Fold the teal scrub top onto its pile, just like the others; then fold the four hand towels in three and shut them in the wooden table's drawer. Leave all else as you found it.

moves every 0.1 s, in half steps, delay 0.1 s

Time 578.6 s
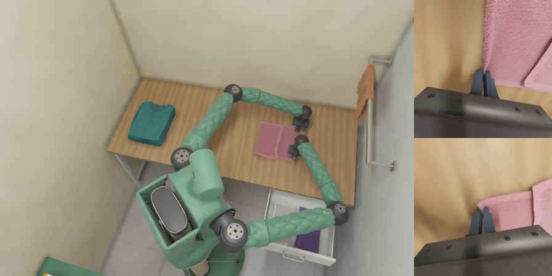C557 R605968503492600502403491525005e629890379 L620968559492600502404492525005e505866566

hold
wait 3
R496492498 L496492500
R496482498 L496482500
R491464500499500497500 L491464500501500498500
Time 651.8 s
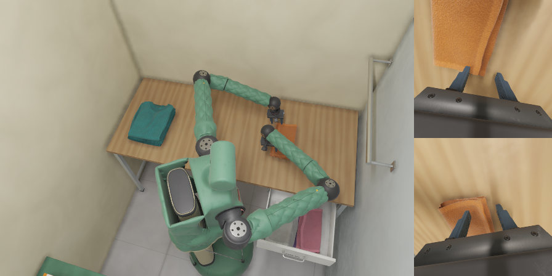C557 R571956513514599496405514527058e626886407 L587956569514599496405514527058e461868601

R513490493 L515490494
hold
hold
hold
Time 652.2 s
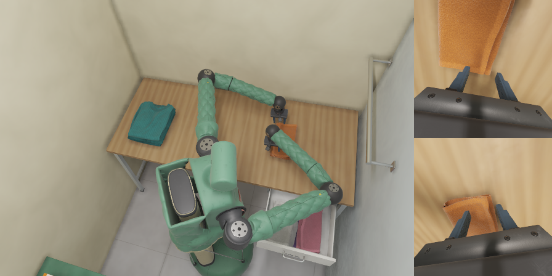C557 R573955513511599497404512527058e627887405 L589955568511599497404512527058e464867601

R500506500 L499506497
R502518501 L501518498
R501528503e493516512 L501528498e521498500
R499532502e493516512 L499530497
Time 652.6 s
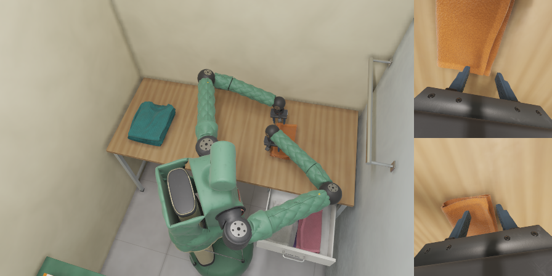C557 R573959514512599497404512527058e626888405 L589959568511599497404512527058e466867602

R498532499 L498530499
R498530499 L496532498
R499528497 L497528496
R499520497 L499518497
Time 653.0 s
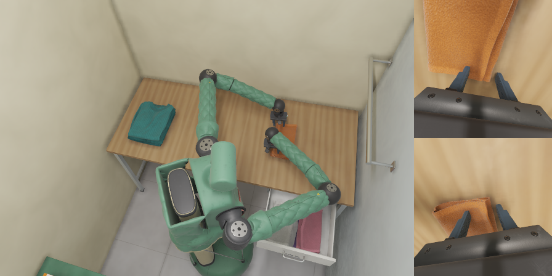C557 R573966514512599497404512527058e626892406 L589966568511599497404512527058e468868602

R499510497 L498508499
hold
hold
hold
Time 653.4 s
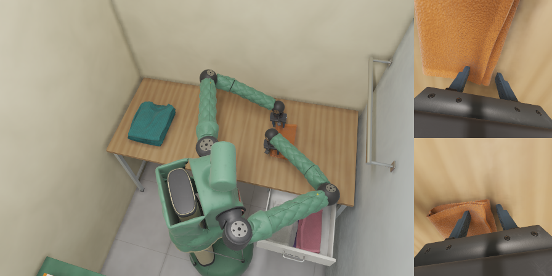C557 R573967514512599497404512527058e625893406 L589967569512599497404512527058e468868602

R502500496499500502493 L502500496500500500494
R505498496499500502486 L505500496500500500486
R506498494 L505498496
R505500496502500501490 L505500496501500503490
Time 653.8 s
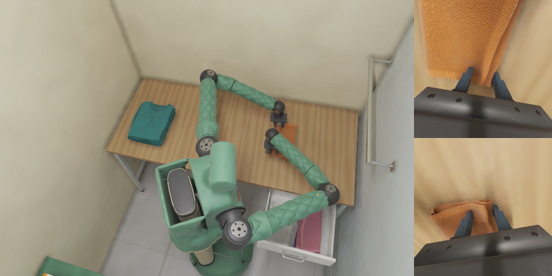C557 R574967514512599496404512527035e626893405 L590967568512599497404513527035e469868602

R505500496500500500490 L505500496502500501490
R505500496500500500494 L505500496500500500494
R505500496 L505500496
R505500496500500500493 L505502496501500503492
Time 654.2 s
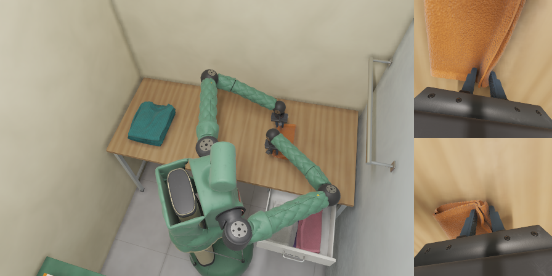C557 R575967513512599497405512527028e626893404 L591967568512599496404513527028e470868602

R507500495 L507500495502500501500
R507502495502500501492 L505502496500500500493
R506500494 L505502496
R505502496499498502493 L505502496500500500492
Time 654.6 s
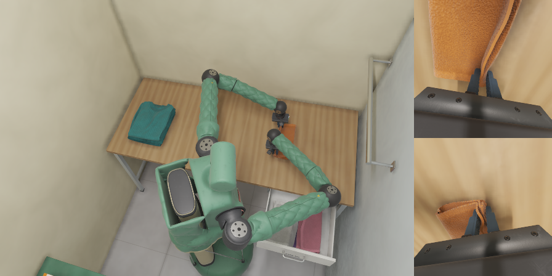C557 R577967513512599497405512527015e627892403 L593967567512599497404512527015e472868602

R506502497 L507502495500500500492
R507502495500500500495 L506502497502500501495
R507502495500500500495 L506502497502500501495
R507502495500500500495 L506502497500500500495
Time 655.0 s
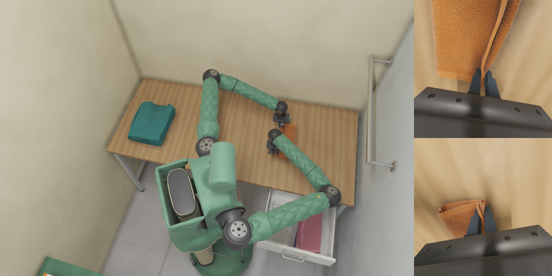C557 R578967513511599497404512526009e627892402 L594967567512599497404512527010e474868602

R505502496500500500495
hold
L499502497
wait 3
R500500496 L500500496
R500498496 L502496496
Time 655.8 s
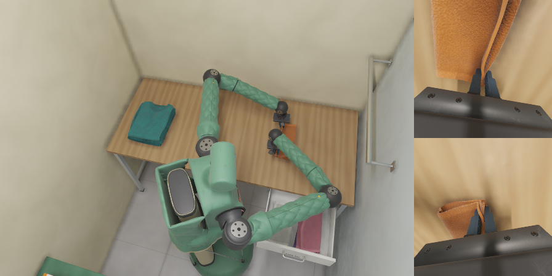C557 R579966513512599497404512527009e627892402 L594967567512599497404512527010e474868602

R502492496 L501492498501500503500
R503484495501500503500 L501484498
R503476495 L502474496
R503466495501500503500 L505464496501500503500e514486499
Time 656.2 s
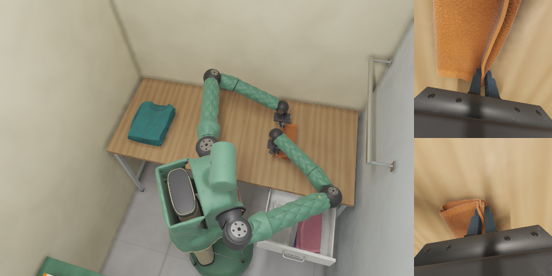C557 R579964512510599497404511527008e628891401 L595965567511599497404511527009e474867602

R505458496e504482497 L506458494
R508454493501500503500e504478497 L507452495503500504500
R508450493501500503500e505478496 L508450493503500504500
R509448491500500504500 L508446490503500504500
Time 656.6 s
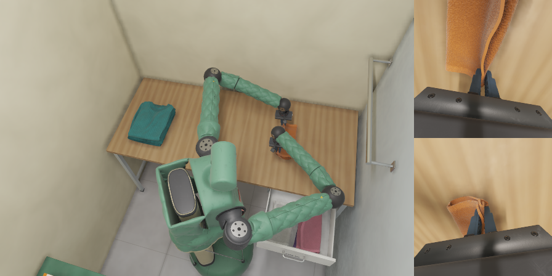C557 R581956512509600498404509527008e629886399 L597956566509600498404509527009e476863601

R513440484502500505500 L510438485503500504500
R513434475 L512434477500500504500
R513432468503500504500 L515432469502500505500
R513436464502500505500 L516434463502500505500
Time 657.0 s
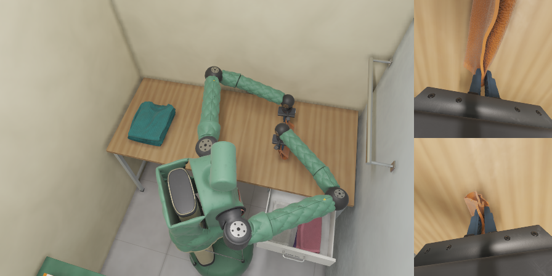C557 R585941507506600499404506527008e632880392 L600941562506600499404506527009e479860601

R512446461500500504500 L513446459
R512458457500500504500e511482463 L512458457501500503500
R510464448 L512464449501500503500
R510468440 L509468441e551476489
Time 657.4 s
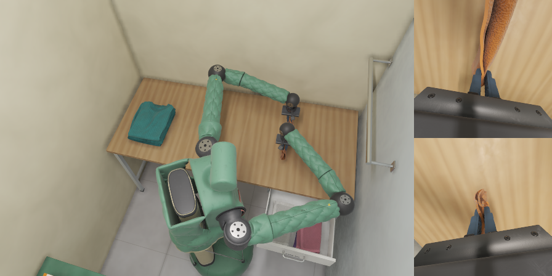C557 R587932500503600499404503527008e636875382 L603933554504600499404504527009e486857600

R509472430 L507470429
R507474420499500502500 L506472419501502503500
R503476411 L506476410
R503480403501500503500 L504480404
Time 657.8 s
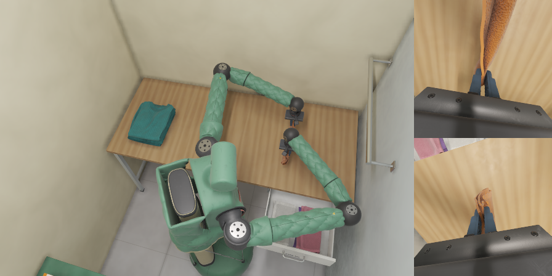C557 R590926481503600499404503527008e639873366 L606927536502600499404503527009e496852598

R503484399 L502484401e571480479
R501488402 L501486402e573478476
R501490414 L500490413e568482476
R500494429 L500494429
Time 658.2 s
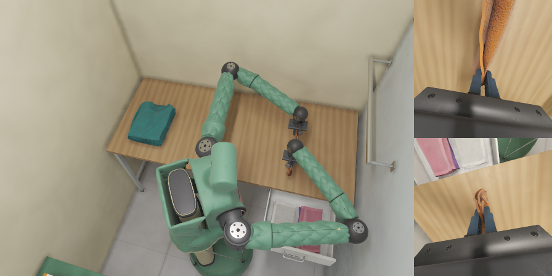C557 R591924461502600500404502527008e640873346 L607924516502600500404502527009e509847594

R498496453 L500496454
R497498471499500502500 L497498471
R498498487 L498496487501500503500
R498498495 L498496495
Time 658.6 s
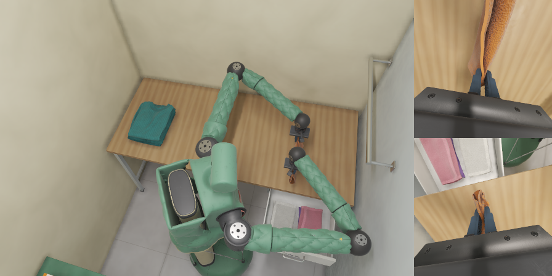C557 R591924454502600500404502527008e639873339 L607924509502600499404502527009e514846592

hold
hold
hold
hold
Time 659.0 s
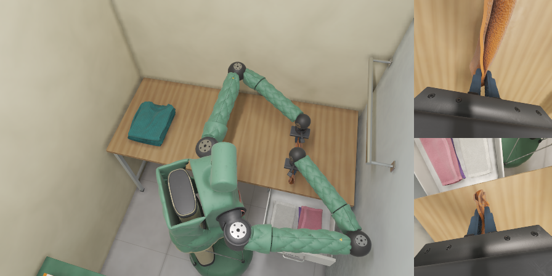C557 R592924454502600499404502527008e639873339 L607924509501600499404502527009e514846592

L496498498
hold
hold
L496496498
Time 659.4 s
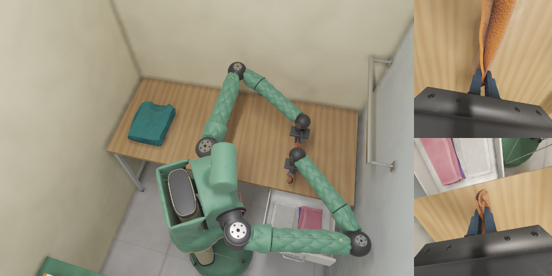C557 R592924454502600499404502527008e639873339 L607924509502600500404502527009e514846592

hold
hold
L500496496
R500496496 L503496495
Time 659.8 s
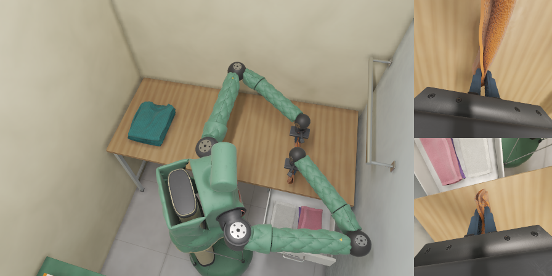C557 R592924454502600499404502527008e639873339 L607924509502600500404502527009e514846592

R504498493502502501500 L507498495 B498499502
R508498493 L510498494500502500500 B497499505
R508496493500502500500 L512496491 B496498506
R510496494500504500500 L516496491502504501500 B495498507
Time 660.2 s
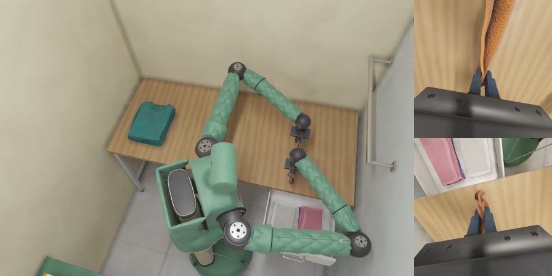C557 R592924454502600500404502527008e639873338 L607924509502600499404502527009e513846591

R515498490499504502500e499500486 L520496488502504501500 B493498509
R517498489499504502500 L526496487500504500500 B493497510
R520496488500504500500 L528496486500504500500 B492496511
R521498486502506501500 L532498483500506500500 B491496512
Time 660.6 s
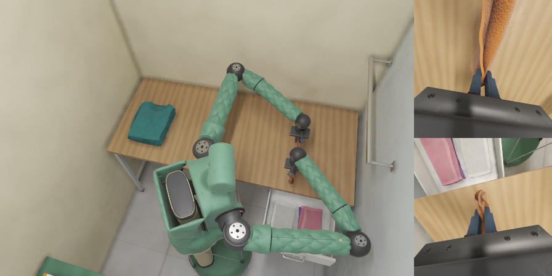C557 R592924454501600499404501527008e638872338 L607924508502600499404502527009e511845588

R526496487502506501500 L536496483500506500500 B490496514
R527496485500506500500 L537496482502506501500 B489496516
R528496486500506500500 L539496483502506501500 B488496516
R529498484500508500500 L543496480500506500500 B488495517
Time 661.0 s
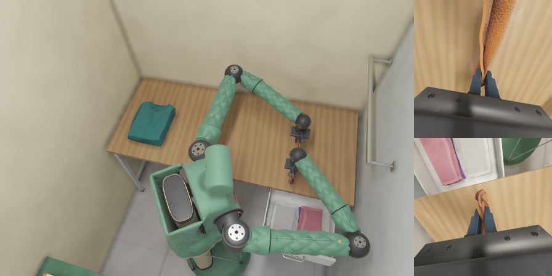C557 R592924454501600499404501527008e636872337 L607924508501600500404501527009e507845584

R532498483500508500500 L546496479500508500500e557498472 B487494518
R536498481500508500500 L549496477500508500500 B487494519
R536496481500508500500 L552496476500508500500 B486495519
R537496482500508500500e497498476 L552496476500508500500 B486494520
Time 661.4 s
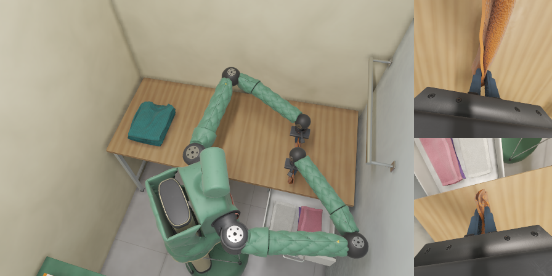C557 R592924454502600499404502527008e635872337 L607924508501600499404502527009e503844577

R537498482500508500500 L551498478502508501500e561506472 B485494521
R537496479502508501500 L554496477503508499500e566500468 B485494521
R538496480502508501500 L557494474501508498500 B484494522
R541498479500508500500 L557498472500510500500 B484493523
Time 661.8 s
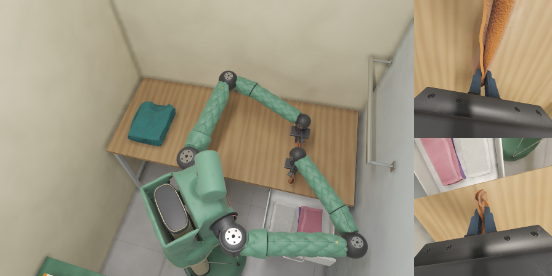C557 R592924454501600500404502527008e633871336 L607924509502600500404502527009e497844569

R540496481500510500500 L557496474500510500500 B484493522
R541498479502510501500 L556498476502508501500 B484494521
R540498481500508500500 L556498476502508501500e565506465 B484494522
R538496480500508500500 L555494475500508500500 B485493522
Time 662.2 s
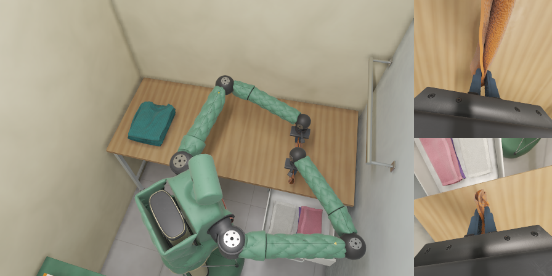C557 R592924454501600500404501527008e631872335 L607924508501600500404501527009e493844560

R537496482500508500500 L555496475500508500500 B485493522
R538498480500508500500 L555498475500508500500 B485494522
R536498481500508500500 L553496479501508498500 B485494520
R534498484500508500500 L549498481501508498500 B486494519
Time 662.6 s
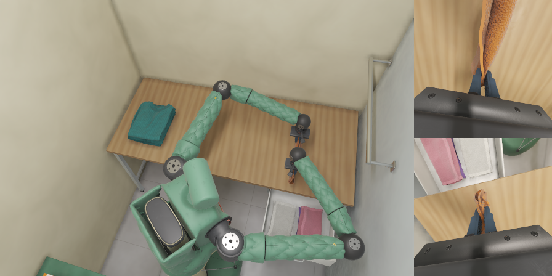C557 R592924454502600499404502527008e630872334 L607924509502600499404502527009e488846551

R534496484500508500500 L548496479502508501500e560512465 B486494520
R533496486499508502500 L547496480502508501500e561510463 B487495519
R531498485501508503500 L545496481500508500500e558512465 B487495518
R530498487502508501500 L541498484500506500500 B488495517
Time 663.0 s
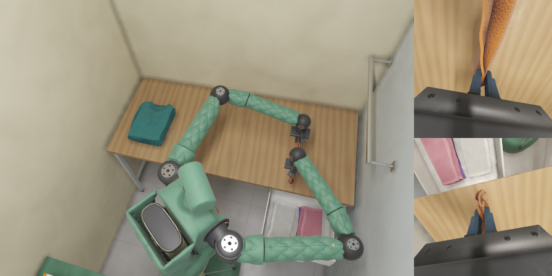C557 R592924454501600499404501527008e629872334 L607924509501600500404501527009e486846543

R527496488500506500500 L539496483500506500500 B488495517
R525496488500506500500 L536498483500506500500 B489495515
R522496489500506500500 L533498486500506500500 B490496514
R520496488500504500500 L529496489 B491497513
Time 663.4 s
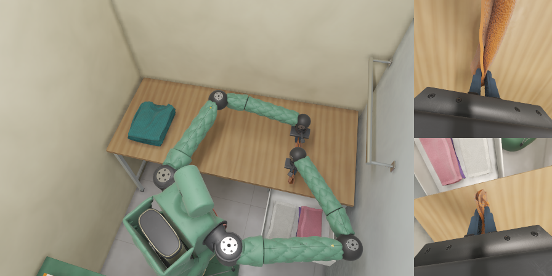C557 R592924454501600500404501527008e628872334 L607924509501600500404501527009e483848536

R518498492500504500500 L526496489500504500500 B492497511
R515498494500504500500 L523496492500504500500 B493497510
R513496493500504500500 L521496491502504501500 B494497509
R510496494e500496500 L515498493502504501500 B494498507
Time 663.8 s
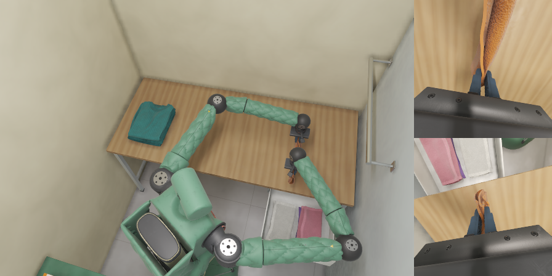C557 R592924455501600500404501527008e628872334 L607924509501600499404502526009e482849530

R507496495500502500500e500498500 L510496494e528510481 B496498506
R504496497 L506496497500502500500e525508484 B497498505
R503496499 L505496498
hold
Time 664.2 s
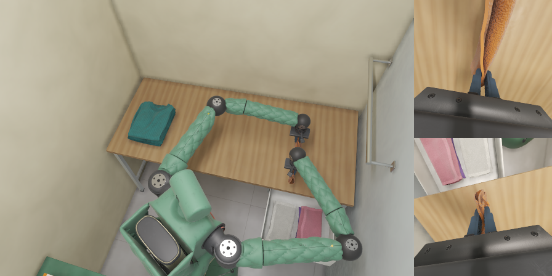C557 R592924454502600500404502526008e628871334 L607924509501600500404501527009e481849528

hold
hold
L496494500
hold
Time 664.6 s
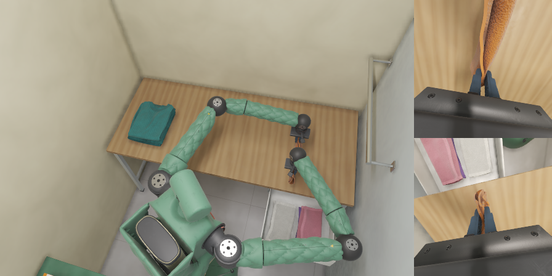C557 R592924454502600499404502526008e628871334 L607924509501600500404501527009e481849528

hold
hold
hold
hold
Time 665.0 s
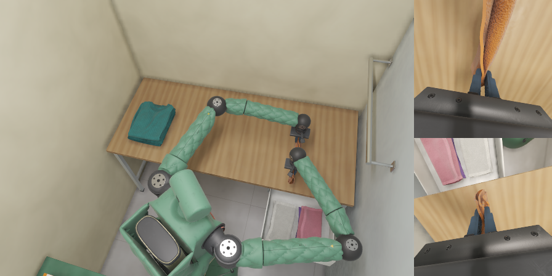C557 R592924454502600500404502526008e628871334 L607924509501600500404501527009e481849528

hold
R496496491 L496496491
R495496479 L495496479
R497496460 L497496460
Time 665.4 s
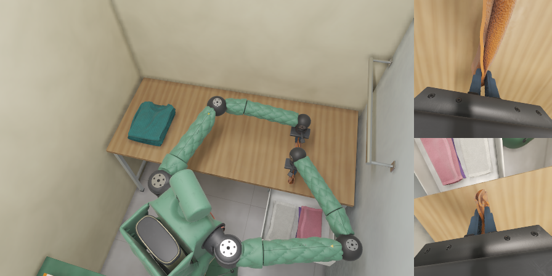C557 R592924453502600500404502526008e628871332 L607924507501600500404501527009e482848528

R498498442 L497496443
R497500423499500502500 L497498423503500499500
R494500410 L497500409e535500474
R495500406497502501500 L496502402503500499500e540498469
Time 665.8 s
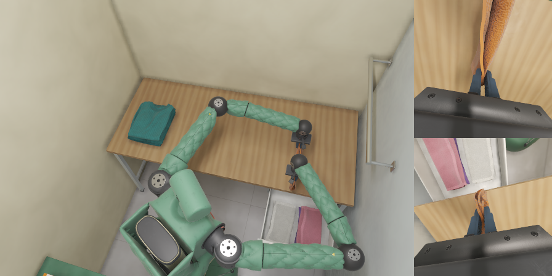C557 R592924439502600500404502526008e627872316 L607924494502600501404502527009e485847525

R493502405 L493502405e539506471
R490504406 L490504406502500501500e540508469
R490506410497500501500 L490506410502500501500e541506467
R489506412 L489506412e538506468
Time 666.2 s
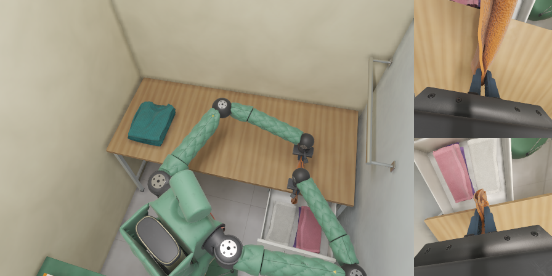C557 R592926418502600499404502527008e623872296 L607926473502600503404502527009e491845520

R487508411 L484508412503500499500e538506468
R484510412499500502500 L484512412e539508467
R484514413 L484514412e540510465
R484520416496500503500 L484518416502502501500
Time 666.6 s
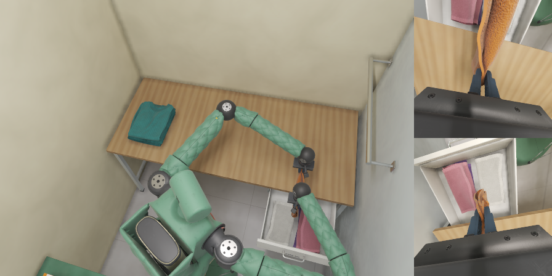C557 R589929396501600498404502527008e616872275 L604929451503600504404502527009e498844514

R485522423 L487520424503500499500
R486524433 L487526432503500499500
R490530444 L488532443
R490540456498500499500 L490540456e531526472
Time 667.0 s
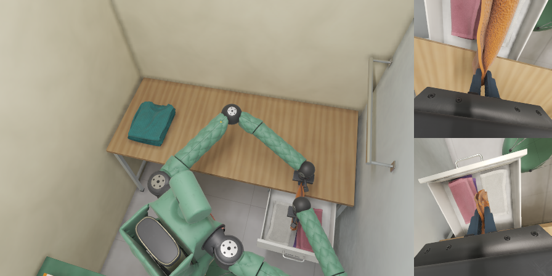C557 R587935381501600497404502527008e608873260 L603935435504600506404502527009e504846508

R490548465 L489550466501500498500
R488560473497500501500 L489562474
R487570477497500501500 L487570477501500498500
R490566485498500499500 L489566487501500498500e520542484
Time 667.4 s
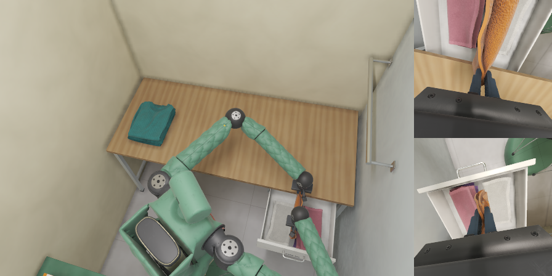C557 R586947375501600495404502527008e605875255 L601947430504600507404503527009e508853505

R491556491 L490556492
R493538496498500499500 L493536496503500499500
R494522499 L494522499
L496506500
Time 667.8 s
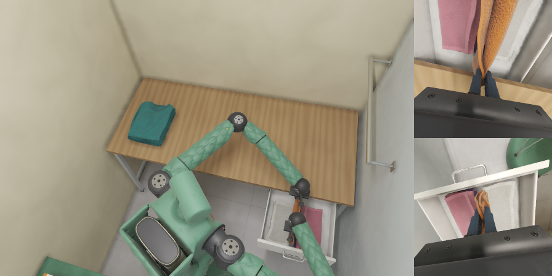C557 R585958373502600494404503527008e606878256 L600958428505600508404503527009e510857504

hold
R497496501
hold
hold
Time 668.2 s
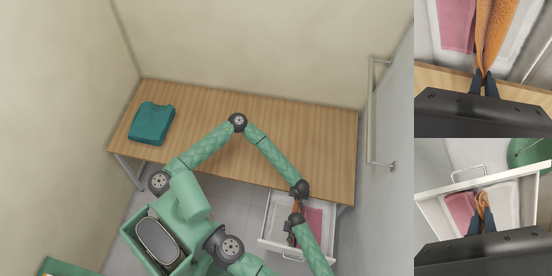C557 R585959373502600494404504527008e606878256 L600959428505600508404503527009e510857504

hold
R495498502
R494498503 L494496503
hold
hold
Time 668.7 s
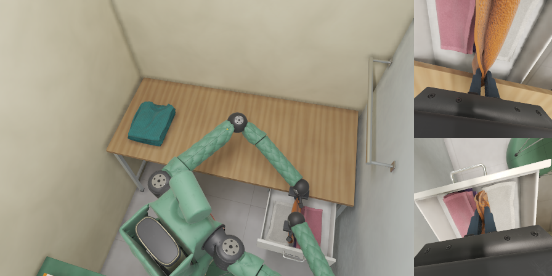C557 R584959374502600494404504527008e606878257 L599959428505600508404503527009e510857505

hold
hold
hold
hold
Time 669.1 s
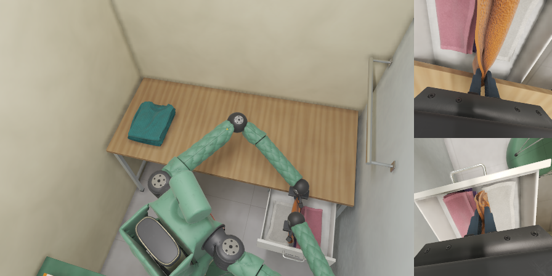C557 R584959374502600494404503527008e606878257 L599959428505600508404503527009e510857504

hold
hold
hold
hold
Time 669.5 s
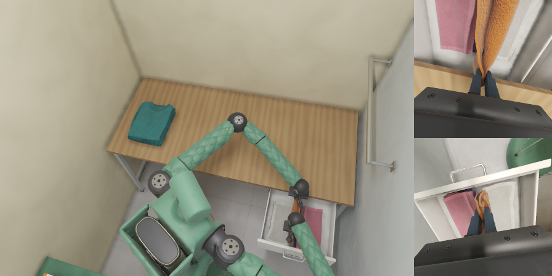C557 R584959374502600494404504527008e606878257 L599959428505600508404503527009e510857504

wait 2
R496502500 L497504501
R496512500 L497512501
R497526501501500498500 L497524501498500499500
R496536500e507506513 L496536500
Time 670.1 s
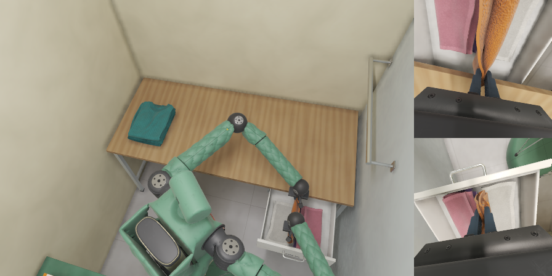C557 R584961374502600494404504527008e606879257 L599961428506600508404503527009e510860505

R496544500 L493546501501500498500
R493548501 L493548501e511532488
R491550500498500499500 L491548500499500497500
R487548502499500497500 L487550502
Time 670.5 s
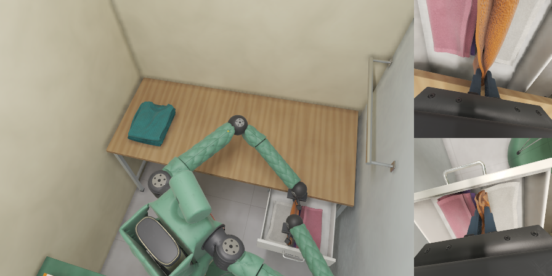C557 R583973374503600494404505527008e608882260 L598973428507599507404505527009e511866504

R478548506499500497500 L478548506500502496500
R468548508498500495500e518524537 L468548508501502494500e496530507
R461546508498500495500e519526540 L461546508e492526507
R458542511e517530544 L458542511502500496500e488526509
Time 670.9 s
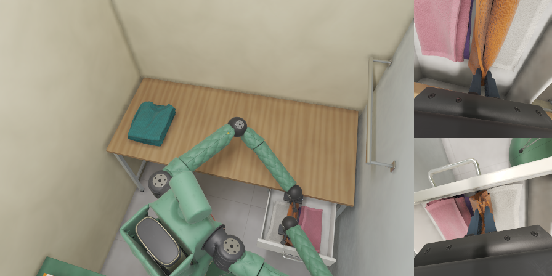C557 R579983375506600493404508527008e611887267 L594983430510599507404508528009e509871506

R456540510499500497500 L455542512500500496500e489526512
R456538510 L457538513e484528516
R458532511499500497500 L460530510e485526515
R460526510 L460526510501500498500e485520515
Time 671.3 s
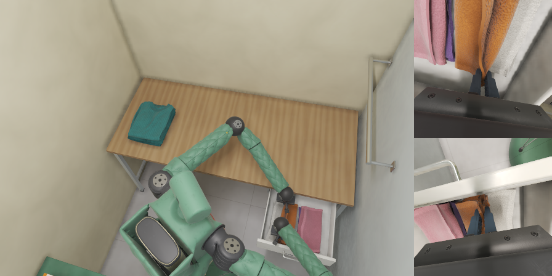C557 R570992377507599492404509527008e614894276 L585992432512599507404509528009e505875510

R471516507 L470516509
R482508504 L482508504
R490502501 L491502500
hold
